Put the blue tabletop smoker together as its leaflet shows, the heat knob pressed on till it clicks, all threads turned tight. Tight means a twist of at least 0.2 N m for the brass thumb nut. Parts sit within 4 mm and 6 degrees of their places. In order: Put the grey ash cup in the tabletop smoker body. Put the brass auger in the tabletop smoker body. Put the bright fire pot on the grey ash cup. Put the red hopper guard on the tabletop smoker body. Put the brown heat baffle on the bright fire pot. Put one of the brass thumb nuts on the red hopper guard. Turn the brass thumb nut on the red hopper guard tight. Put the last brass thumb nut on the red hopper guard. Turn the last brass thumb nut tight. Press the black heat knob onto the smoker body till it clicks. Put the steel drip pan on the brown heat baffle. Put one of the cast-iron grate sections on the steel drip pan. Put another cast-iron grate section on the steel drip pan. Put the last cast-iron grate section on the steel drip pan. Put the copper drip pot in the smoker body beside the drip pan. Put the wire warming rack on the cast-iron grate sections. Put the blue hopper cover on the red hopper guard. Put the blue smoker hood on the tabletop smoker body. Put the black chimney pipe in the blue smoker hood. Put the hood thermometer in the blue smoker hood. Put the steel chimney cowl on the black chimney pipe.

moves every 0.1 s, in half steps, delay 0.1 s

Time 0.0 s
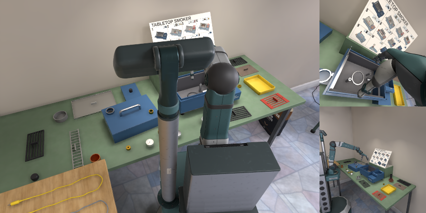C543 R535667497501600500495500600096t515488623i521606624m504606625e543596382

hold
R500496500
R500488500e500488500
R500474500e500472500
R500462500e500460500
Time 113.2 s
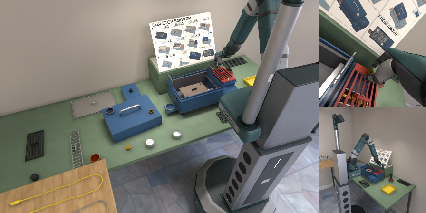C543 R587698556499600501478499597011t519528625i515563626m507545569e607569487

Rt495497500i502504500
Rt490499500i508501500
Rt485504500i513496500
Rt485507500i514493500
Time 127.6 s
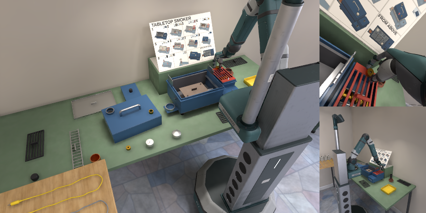C543 R587699555500600501478499597002t502533625i529557625m507545569e607569487

hold
Rt514511498
Rt514512497i493488495
Rt514513496
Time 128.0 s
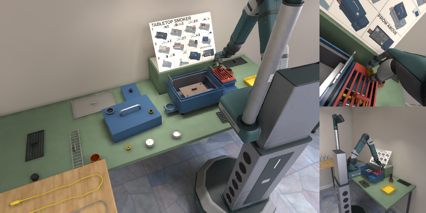C543 R588699556499600501478499597004t504532625i527557626m507545569e607569487

Rt515514495i493487494
Rt515516495i495486494
Rt513518494i495485494
Rt511519494
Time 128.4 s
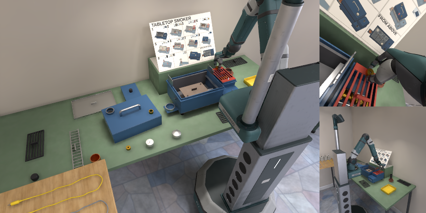C543 R587699556499600501478499597009t511529625i520561626m507545569e607569487

Rt505501500i497501500
Rt502498499i499502500
Rt500496500i500505500
Rt498497499i501503499
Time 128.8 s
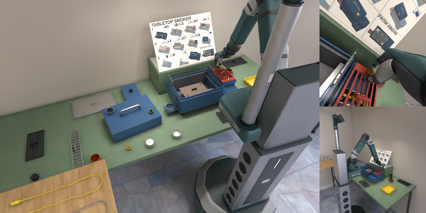C543 R587699556499600501478499597013t517527625i515565626m507545569e607569487

Rt492499500i507501500
Rt486503500i512497500
Rt484507500i514494500
Rt490508500i510492500
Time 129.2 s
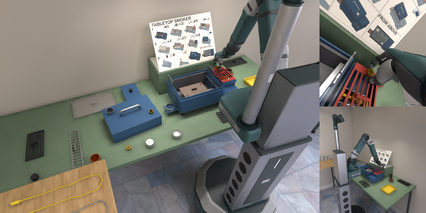C543 R587699556500600501478499597014t507526625i524565626m507545569e607569487

Rt500511499i501490498
Rt509515498i494485496
Rt513516497i491484494
Rt514511499i493489496
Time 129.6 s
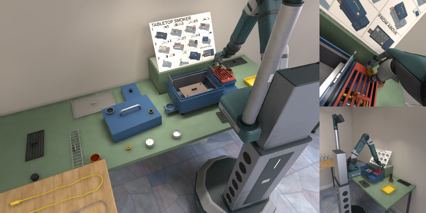C543 R587699555500600501478499597002t502534625i529556625m507545569e607569487

Rt514511498
Rt514512497i494489495
R500502500t514514496i494488494
Rt514515495i494487494
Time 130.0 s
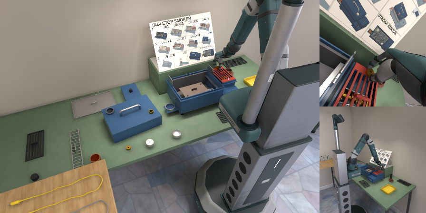C543 R587699556499600501478499597007t507530625i524559626m507545569e607569487

Rt513516495i495486494
Rt512518494i496485494
R500500500
Rt509519494
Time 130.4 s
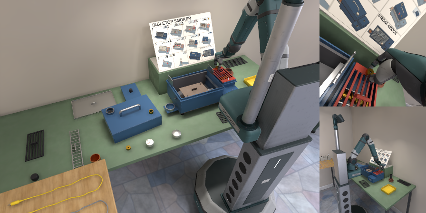C543 R587699556499600501478499597009t513529625i518561626m507545569e607569487

Rt503499499i497502500
Rt502496499i497505500
Ri498505500
Rt496498500i504503500
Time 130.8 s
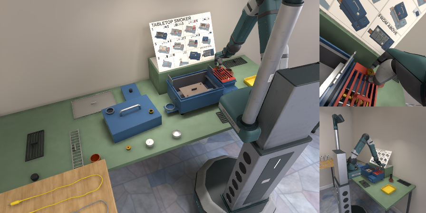C543 R587699556500600501478499597014t516526624i515565626m507545569e607569487

Rt489501500i511500500
Rt484505500i514495500
Rt486507500i512493500
Rt495510500i504491499
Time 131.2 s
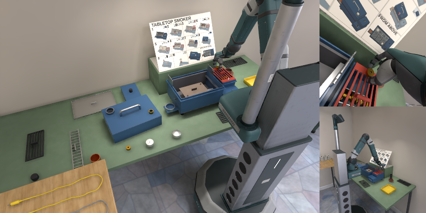C543 R587699556499600501478499597012t504527624i527564626m507545569e607569487

Rt506514499i497487497
Rt512516498i492484495
Rt515511499i493488496
hold
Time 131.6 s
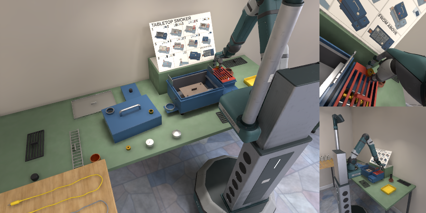C543 R587699555499600501478499597001t502534625i528556625m507545569e607569487

Rt514511498i494489495
Rt514512497
Rt514514495i494488494
Rt514515495i494487494
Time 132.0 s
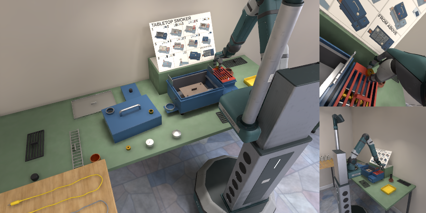C543 R587699556499600501478499597005t506531625i525558626m507545569e607569487

Rt514516494i494486494
hold
Rt511519494
Rt504500500i498501500
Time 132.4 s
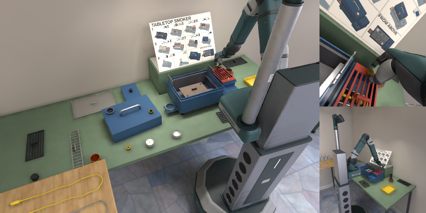C543 R587699556499600501478499597010t513528625i517561626m507545569e607569487

Rt503498500i498504500
Rt502496500i498505500
Rt499497500i502504500
Rt491499500i508501500
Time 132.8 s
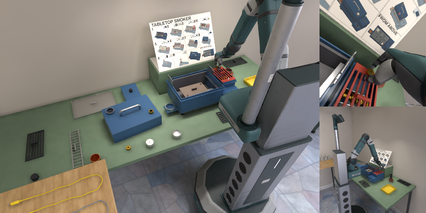C543 R587699556500600501478499597015t517525625i515566626m507545569e607569487

Rt486504500i514497500
Rt485507500i514493500
Rt492509499i508492499
Rt502512499i499489498
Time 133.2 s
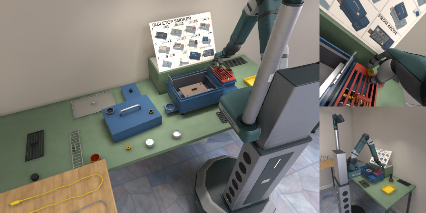C543 R587699556499600501478499597010t502528625i530562626m507545569e607569487

Rt510515498i493485496
Rt513516497i492484495
Rt514511499i494488496
Rt514511498i494489495
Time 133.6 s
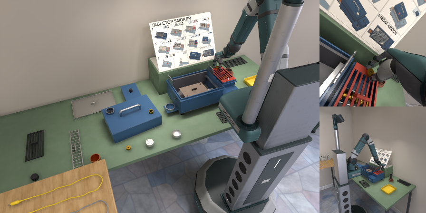C543 R587699556499600501478499597002t503534625i528556625m507545569e607569487

Rt514511497i493489494
Rt514513496i492488494
Rt515514495
Rt514516495i494486494
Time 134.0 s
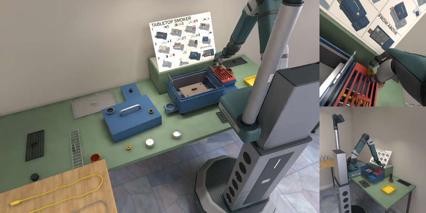C543 R587699556499600501478499597008t507530625i522560626m507545569e607569487

Rt513518494
hold
Rt510519494i500484495
Rt504499499i498502500
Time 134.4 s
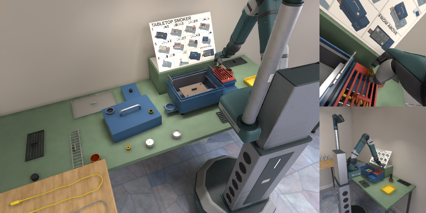C543 R587699556499600501478499597010t514528625i517562626m507545569e607569487

Rt503496500i498505500
Rt500496500
Rt494498500i505502500
Rt487502500i511498500
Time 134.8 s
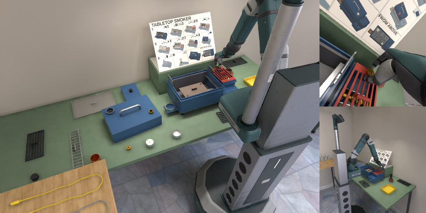C543 R587699556499600501478499597015t517525625i515566626m507545569e607569487

Rt484506500i514494500
Rt488508500i511493500
Rt498510500i503491499
Rt508514498i496487496
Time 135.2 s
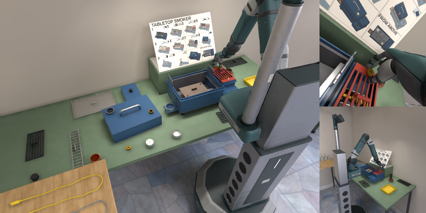C543 R587699556499600501478499597007t500530625i530561626m507545569e607569487

Rt513516497i492484494
Rt514511499i493488496
Rt514511499
Rt514511497i493488495
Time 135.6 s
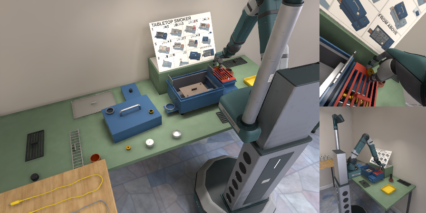C543 R587699556499600501478499597003t503533625i528557626m507545569e607569487

Rt514513496
Rt514514495i493487494
Rt514516495
Rt514517495i494486494
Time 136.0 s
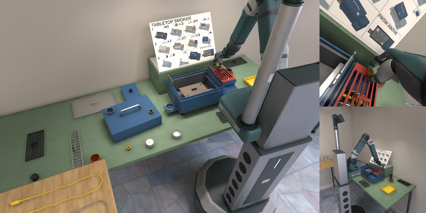C543 R587699556499600501478499597007t507530625i523560626m507545569e607569487

Rt513518494
Rt511519494
Rt504500499i498501500
Rt502497500i499504500
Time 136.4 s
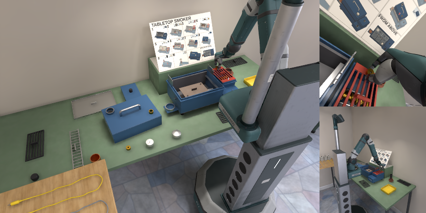C543 R587699556499600501478499597010t517528625i516562626m507545569e607569487

Rt500496500i499505500
Rt496497500i503503500
Rt489500500i509500500
Rt484505500i514495500
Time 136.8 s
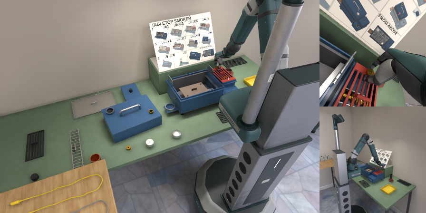C543 R587699556499600501478499597016t515524625i516567626m507545569e607569487

Rt485508499i513493499
Rt494509499i507492499
Rt504512499i498488498
Rt511515498i492484495
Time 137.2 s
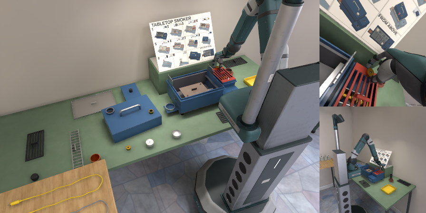C543 R587699556499600501478499597005t500532624i531559625m507545569e607569487

R500500500t515512499
hold
Rt514511498i494489495
Rt514513497i494488495
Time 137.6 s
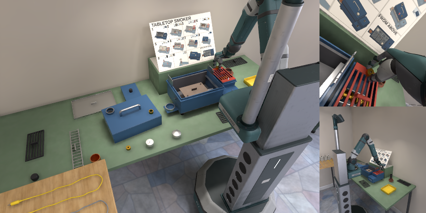C543 R587699555500600501478499597004t505532625i527556625m507545569e607569487

Rt513514495i493488494
Rt513516495i493487494
Rt512517494
Rt511518494i496485494
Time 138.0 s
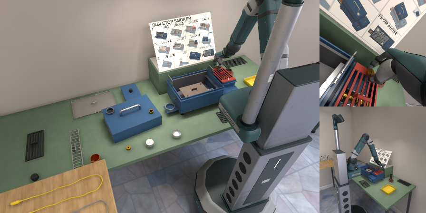C543 R587699555500600501478499597009t512529625i521561626m507545569e607569487

hold
Rt501500499i497501500
Rt499498499i498503500
R502500499t498495500i498505500
